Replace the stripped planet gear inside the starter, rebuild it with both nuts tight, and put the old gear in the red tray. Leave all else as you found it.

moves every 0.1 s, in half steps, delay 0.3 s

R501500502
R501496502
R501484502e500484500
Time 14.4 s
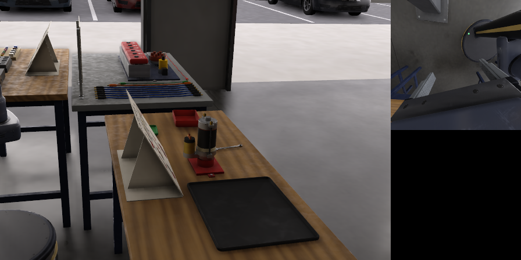C522 R293634614500600499441500580110e284556695

R501468502e500468500
R500456500e500458500
R500448500e501458502
R501452502e500458500
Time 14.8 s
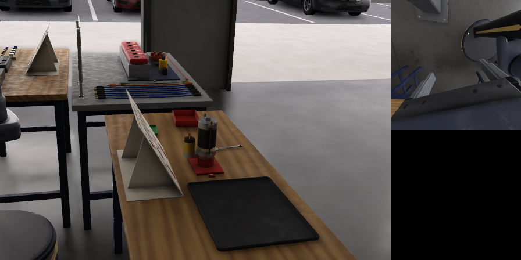C522 R293631614500600499441500580110e284554696

R501456502e500458500
R503456501e500458500
R503458501e500458500
R501458502e500458500
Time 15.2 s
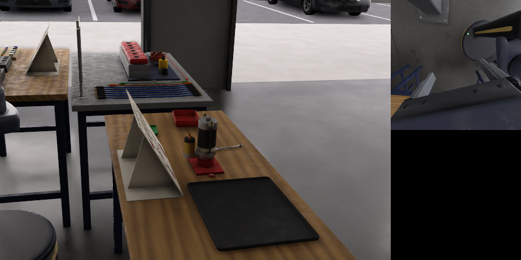C522 R293621614500600499441500580110e284545696

R501460502e500458500
R501460502e500458500
R501466502e499458498
R501476502e501466497
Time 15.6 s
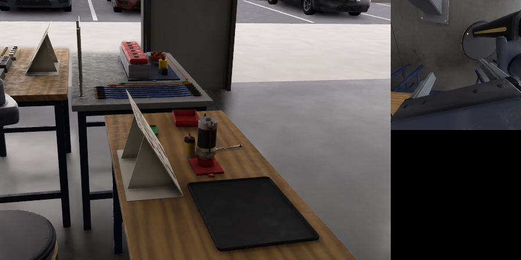C522 R293612614500600499441500580110e284536696

hold
hold
hold
R500498500
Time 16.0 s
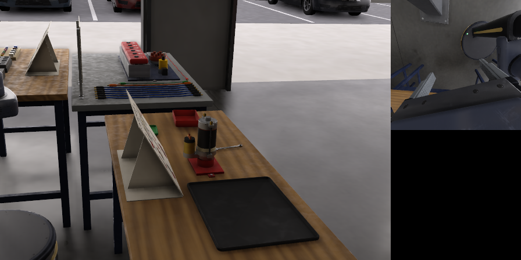C522 R293605614500600499441500580110e284527696

hold
hold
B502496498
B505489496
B509482493
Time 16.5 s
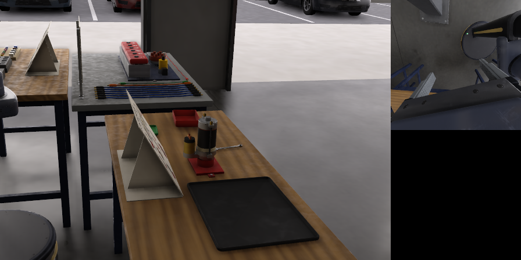C522 R293606614500600499441500580110e284527695

B513476491
B515471488
B518465486
B520460484
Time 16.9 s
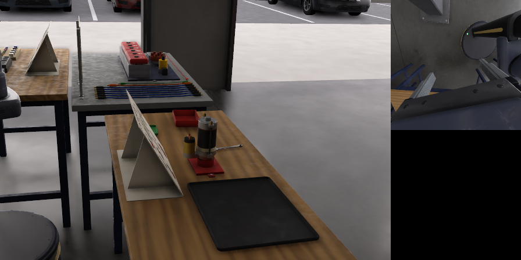C522 R297606610500600499442501581110e288527693

B523455482
B525450479
B527446478
B529442477
